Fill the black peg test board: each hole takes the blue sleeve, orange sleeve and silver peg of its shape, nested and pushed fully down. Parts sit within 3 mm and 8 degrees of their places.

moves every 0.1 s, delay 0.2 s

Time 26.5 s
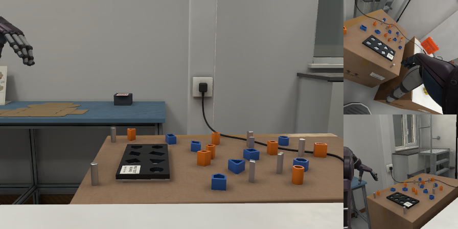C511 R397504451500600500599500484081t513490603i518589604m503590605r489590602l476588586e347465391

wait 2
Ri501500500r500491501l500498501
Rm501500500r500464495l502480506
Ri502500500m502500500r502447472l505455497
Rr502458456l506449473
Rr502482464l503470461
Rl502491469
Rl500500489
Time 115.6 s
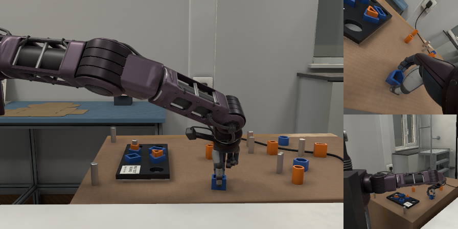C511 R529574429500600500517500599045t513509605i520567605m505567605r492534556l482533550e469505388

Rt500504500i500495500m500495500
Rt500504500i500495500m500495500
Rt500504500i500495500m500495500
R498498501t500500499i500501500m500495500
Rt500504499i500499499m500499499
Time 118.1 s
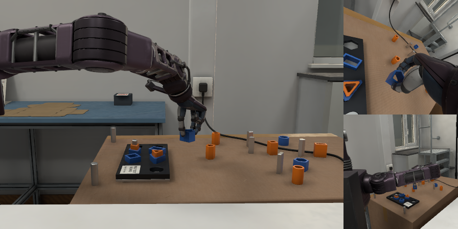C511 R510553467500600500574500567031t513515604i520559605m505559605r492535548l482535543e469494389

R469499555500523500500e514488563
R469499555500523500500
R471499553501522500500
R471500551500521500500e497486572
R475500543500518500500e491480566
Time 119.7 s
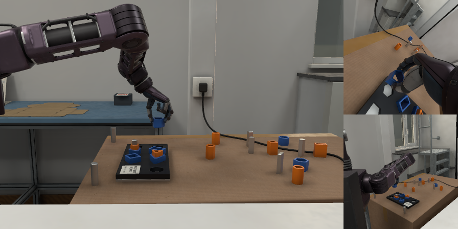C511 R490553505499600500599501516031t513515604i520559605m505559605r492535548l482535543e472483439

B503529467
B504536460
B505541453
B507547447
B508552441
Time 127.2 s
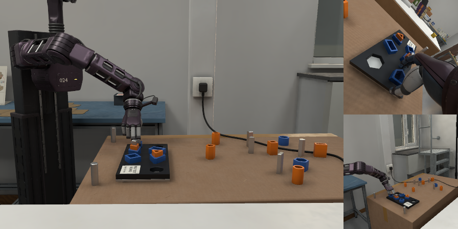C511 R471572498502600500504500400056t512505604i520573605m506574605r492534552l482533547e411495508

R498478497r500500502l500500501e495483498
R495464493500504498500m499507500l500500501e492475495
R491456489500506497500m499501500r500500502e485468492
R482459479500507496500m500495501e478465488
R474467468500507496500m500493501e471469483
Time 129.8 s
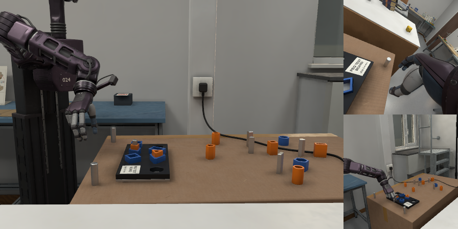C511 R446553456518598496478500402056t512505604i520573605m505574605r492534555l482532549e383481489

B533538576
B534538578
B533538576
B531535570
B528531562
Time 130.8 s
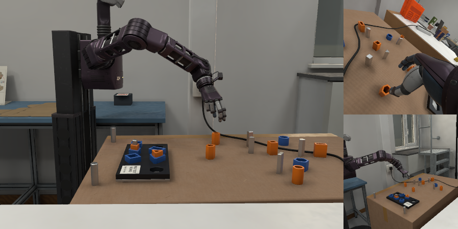C511 R544553522518598504523499403056t512505604i520573605m505574605r492534555l482532549e471481523

B528506535
B539509549
B543510553
B536509545
B523505529
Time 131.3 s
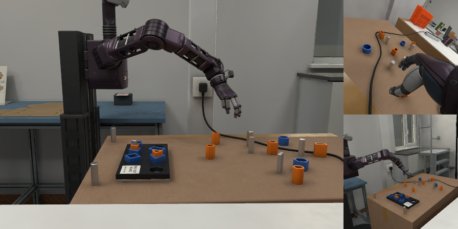C511 R562552537518598506532500405056t512505604i520573605m505574605r492534555l482532549e492481531

hold
hold
hold
hold
hold
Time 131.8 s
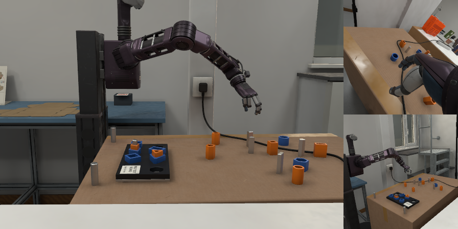C511 R580553552517598507541500409056t512505604i520573605m505574605r492534555l482532549e510481539

hold
hold
hold
R499499490500501499500e496506492
R501499478501503498500e492511485
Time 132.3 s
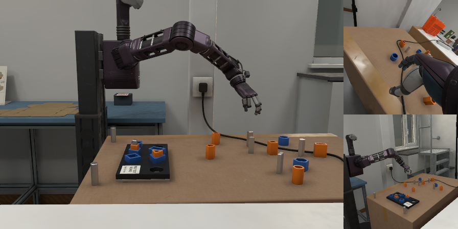C511 R581553552517598507541500409056t512505604i520573605m505574605r492534555l482532549e510481540

R502500461501506497500e486514478
R502500451502507497500e484517476
R503499443501508496500e483517477
R503499440501508495500e483519478
R503499439501508495500
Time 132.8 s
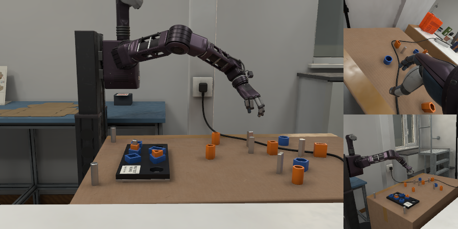C511 R582553540520598507535500406056t512505604i520573605m505574605r492534555l482532549e506486533

R502499439501509495500
R502500439501509495500
R502503441501509495500
R502513450501508495500
R502524463500507496500
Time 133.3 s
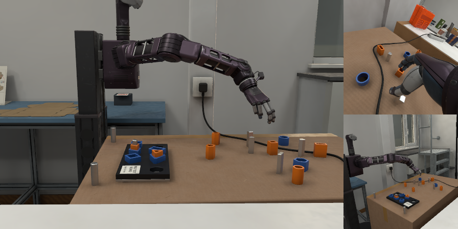C511 R583553511528596506522500402056t512505604i520573605m505574605r492534555l482532549e500493526

R501528480500505497500
R500524493499503498500
R499514500
R499505502
R499500502500500499500
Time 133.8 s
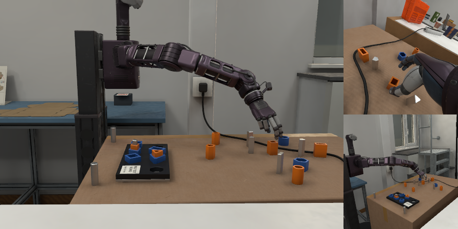C511 R584563495533594505512501401056t512505604i520573605m505574605r492534555l482532549e502501527

hold
hold
hold
R499506501t500505500i500494500m500495500e504501503
R498512502
R499515502t500505500i500494500m500495500
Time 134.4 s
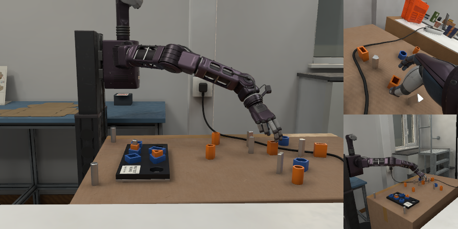C511 R584564495534594504512500401056t512505604i520573605m505574605r492534555l482532549e502502527

R499513502t500501500i500499500m500499500
R499507501t500505500i500498500m500498500r500500499
Rt500503500i500499500m500497500r499500500
Rt500504500i500497500
Rt500499500i500500501m501500500
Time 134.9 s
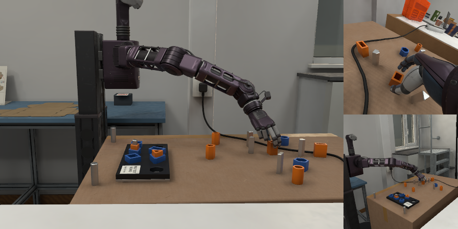C511 R584570495534594504512500401045t512510604i520567605m505569605r492534555l482532549e503504529

Rt500499500i500501500m501500500
Rt500504500i500495500m500495500
hold
Rt500505500i500495500m500495500
Rt500504500i500495500m500495500
Rt500504500i500495500m500495500
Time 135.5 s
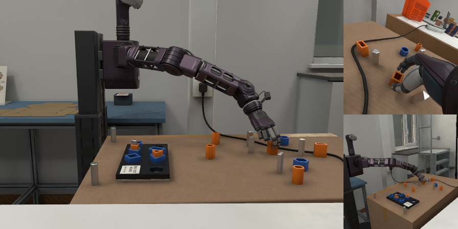C511 R584570495534594504512500401034t512515604i520562605m505563605r491534555l482532550e503504529

Rt500504500i500495500m500495500
Rt500504500i500494500m500495500
Rt500499500i500499500m500495500
Rt500503499i500498499m500499499
R499500501t501509498i499497499m500498499r500500499l501501499
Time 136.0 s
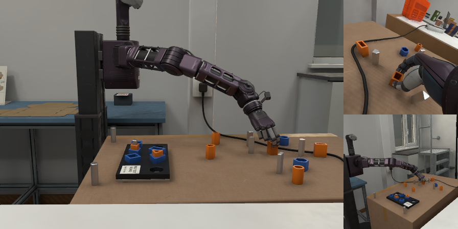C511 R584570495534594504512500401024t513520605i520555606m505556606r491534555l482532550e503504529

Rt501514497i499495499m500497498r500500497l501501498
Rt501513497i499494498m500495498
R499493501500499500500t501513497i499493498m499494498l501500498
R499483501500497500500r500500498l500500498
R497468501500493500500r500500498
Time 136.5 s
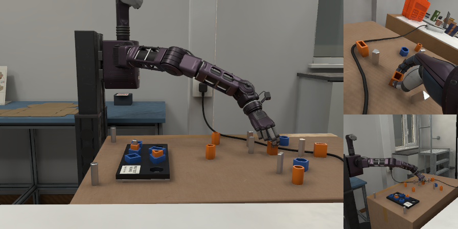C511 R584570495534594504512500401022t513521604i520555605m506555605r491534553l482533548e503504529

R493455502500488500500r500500498l500500498
R484453505500485500500
R473461509500484500500r500501498l500501498
R468474512500485500500
R471486512500488500500e465494480
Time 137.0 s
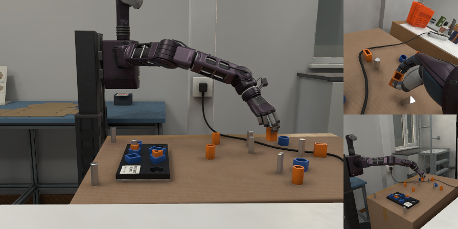C511 R582556496533594508525500403021t513521604i520555605m505555605r491534550l482533545e495497522

R480494509501493500500m500495498r500501498l500501499e477498488
hold
hold
hold
hold
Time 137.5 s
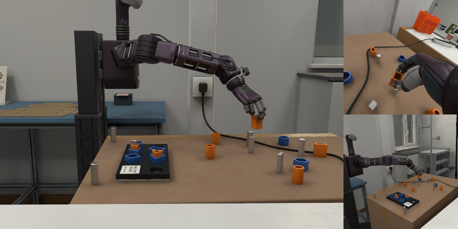C511 R571549500532594514540500408021t513521604i520555605m505555605r491535548l481535543e481494514

B499500500
B490499497
B475497493
B460495489
B454494487
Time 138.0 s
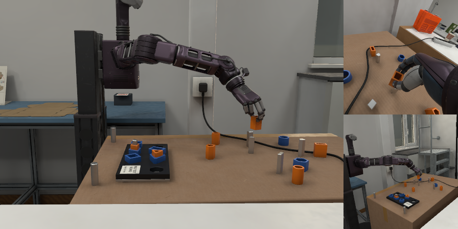C511 R570550499531594514540501408021t513521604i520555605m505555605r491536547l481535543e479494514

B459495488
B472497491
B487498496
B489494496
B480488492
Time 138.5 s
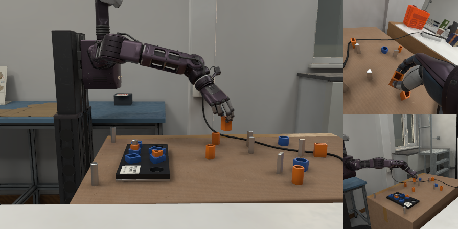C511 R543548491533594513536500407021t513521604i520555605m505555605r491536547l481535543e456494509

R496499498500500500500 B466482486
B454476481
B446472478
B443471477
B445472478
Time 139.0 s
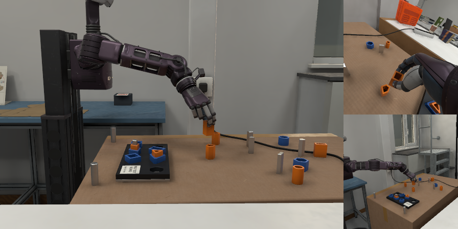C511 R523549477532594511532500405021t513521604i520555605m505555605r491536547l481535543e438494500

B450474480
B459478483
B469484487
Rt500513497r500501499 B482491493
hold
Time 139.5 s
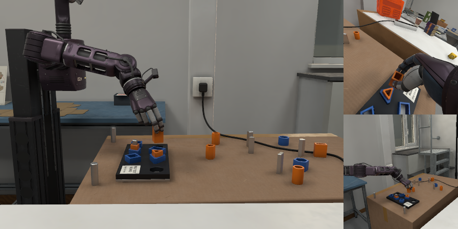C511 R487549456533594509526500403021t513521604i520555605m505555605r491536547l481535543e403494485

hold
hold
hold
hold
hold
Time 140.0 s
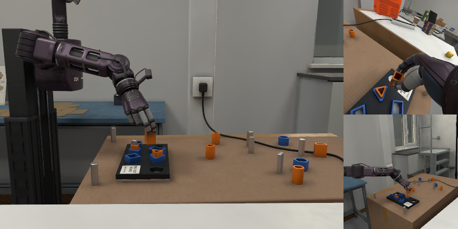C511 R484549455533594509525500403021t512521604i520554605m505555605r492536547l481535543e397494483

hold
hold
R493499505500497500500
R485500509500493500500
R476502514500488500500
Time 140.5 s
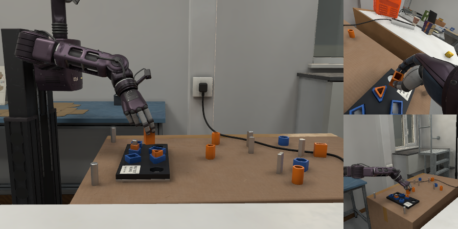C511 R484549455533594509525500403021t512521604i520554605m505555605r492536547l481535543e397494483

R471506517500484500500
R474514516500483500500
R481522512500484500500
R491524507500489500500
R497520503500493500500
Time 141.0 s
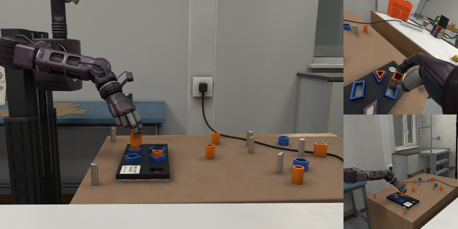C511 R473553461530594515545500411021t511521604i520554605m505555605r492536547l481535543e383498481

R499511501t502512497
hold
R500500501
hold
hold
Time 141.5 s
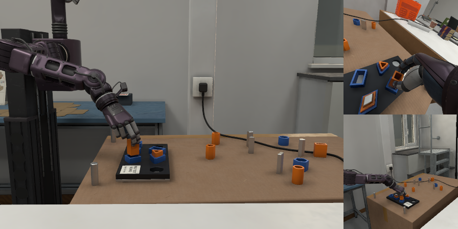C511 R471559462529594518552500415021t512521604i520554605m505555605r492536547l481535543e381500481

R499500501500501499500
R498501502500502499500
R498503502
R499505502
R500506501
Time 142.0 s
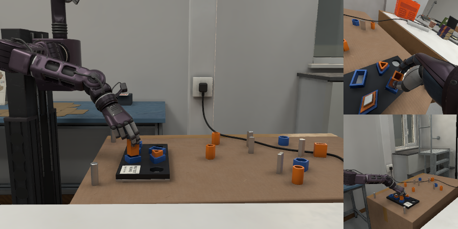C511 R471560462530594518551500414021t512521604i520554605m505555605r492536547l481535543e381500481

R500508501
R500510501
R500513501
R500515501
R500514501
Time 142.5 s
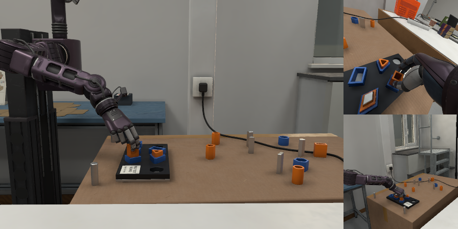C511 R471564462530594518551500414021t512521604i520554605m505555605r492536547l481535543e382501481

R499509502
hold
hold
R500502501
hold
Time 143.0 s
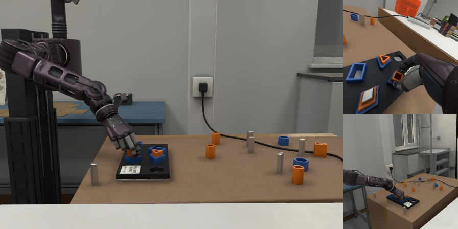C511 R471568462531594517551499414021t512521604i520554605m505555604r492536547l481535543e383501481

Rt501507499i500497500m500498500
Rt500501500i500500501m500500501
Rt500498500i500502500m500502500
Rt500496499i500504499m500505500
Rt500490500i500513499m500512501r500500501l500500501
Rt500482500i500520500m500524501r500497503l500500503
Rt500487500m500525500r500499504l500499503
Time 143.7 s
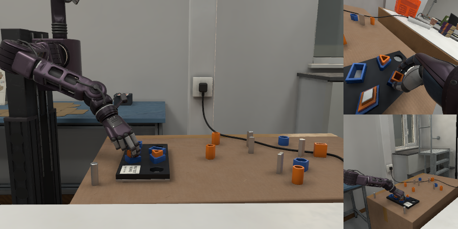C511 R471568462530594517551499414026t512518604i520556605m505556604r492536547l481535543e384501481

Ri500508500m500510500r500498504l501498505
Rm500500501r500499505l501498503
Rm500496501l501499502
R500493501r500500503l500500501
R500482501l500500502
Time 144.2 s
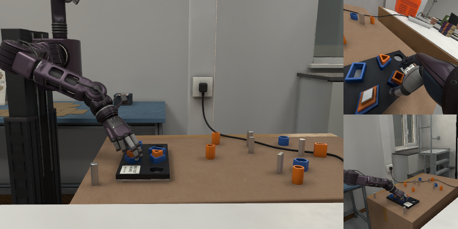C511 R471568462530594518551500414062t512502604i520576606m505578605r492534552l482533548e384501481

R496469496499502501500
R490459488498505504500
R481462475497508506500
R472476463496509508500
R467490455496509508500
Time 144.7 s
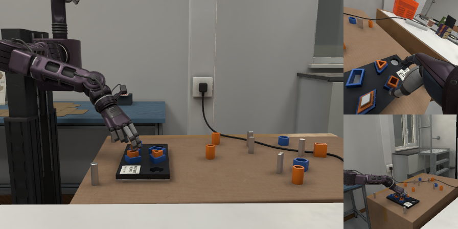C511 R470559460529594516548500413061t512502604i520576606m505576606r492534555l482533550e380500481

R467497455497509507500
R471499461497508506500
R479499472498506505500
R487500483
R494499492499502502500
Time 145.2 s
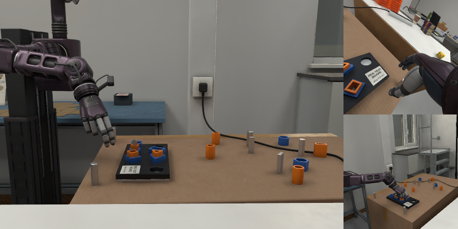C511 R456553441520598508536500407061t512502604i520576606m505576606r492534555l482533550e374501481

hold
R500499501
hold
hold
hold
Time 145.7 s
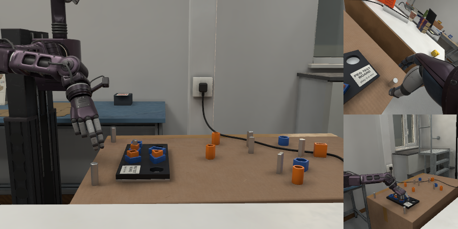C511 R452553437517598506532500405061t512502604i520576606m505576606r492534555l482533550e373501481

hold
R501500501
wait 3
B501500501
B505502507
B512505520
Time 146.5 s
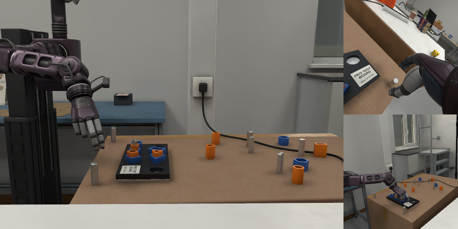C511 R452553436517598506533500405061t512502604i520576606m505576606r492534555l482533550e374501481

B521509535
B529512549
B537515561
B541518569
B545520576
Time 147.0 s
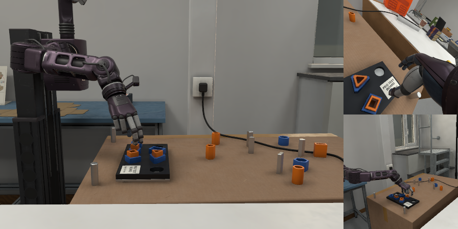C511 R479553450516598508543500410061t512502604i520576606m505576606r492534555l482533550e393501484

B547521579
B546521577
B544520573
B539517566
B533514555
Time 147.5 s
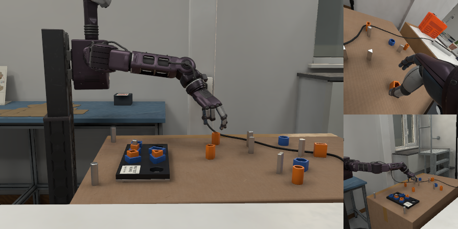C511 R539553495513598512565500424061t512502604i520576606m505576606r492534555l482533550e445501504

B526511543
B517507529
R497498500 B509503515
B509498512
B519491524
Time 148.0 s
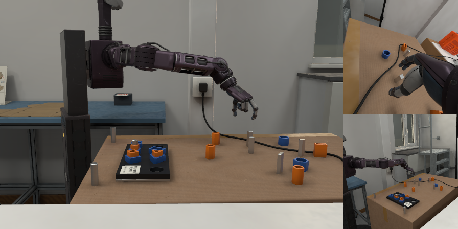C511 R569553530511598513577500436061t512502604i520576606m505576606r492534555l482533550e478501527

B533485542
B541481552
B541482552
B531486540
R494496500500500499500 B516493520
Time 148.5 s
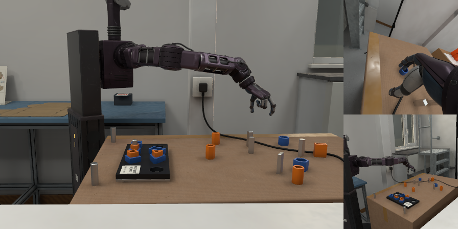C511 R594553550509598515584500446061t512502604i520576606m505576606r492534555l482533550e501501534

hold
hold
hold
hold
hold
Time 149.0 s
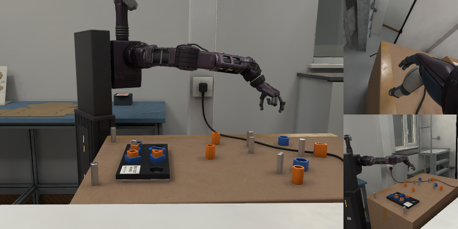C511 R603552559509598516587500450061t512502604i520576606m505576606r492534555l482533550e515501541

hold
hold
R499499491499501500500
R500499481498503501500
R501500467497505502500
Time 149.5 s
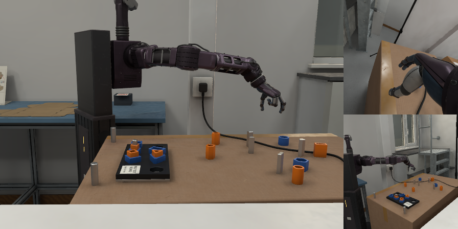C511 R604553560509598515587500450061t512502604i520576606m505576606r492534555l482533550e515501541

R501499459496506503500
R501500451495507503500
R502501448494508503500
R502509449494508503500
R502517454494508504500
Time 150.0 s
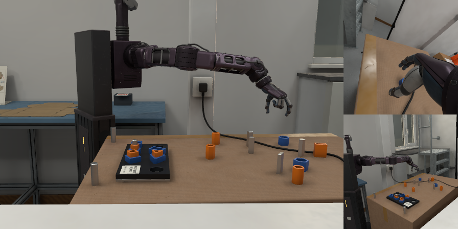C511 R604553541506599509582500443061t512502604i520576606m505576606r492534555l482533550e515501540

R501528466495507504500
R500533480495506503500
R500530491496504502500
R499522498498503501500
R499511501
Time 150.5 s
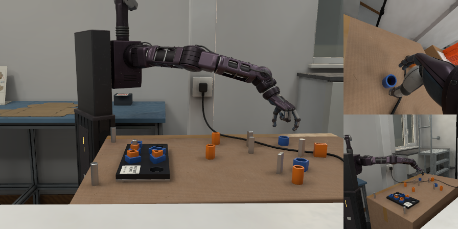C511 R605564524501600501575500434061t512502604i520576606m505576606r492534555l482533550e520502545

hold
R499500501
hold
hold
hold
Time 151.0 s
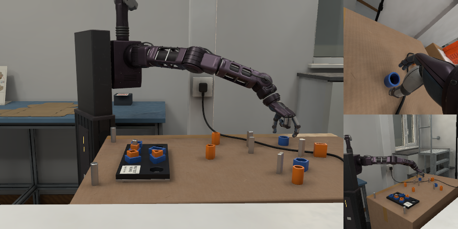C511 R605568524500600500574500433061t512502604i520576606m505576606r492534555l482533550e523503548

R498505501t500506501i500496500m500495500
R497510501
R497513501t500505500i500496500m500495500
R498511502499500500500i500496500m500495500
R499506502t500502500i500496500m500495500
Rt500504500i500495500m500495500
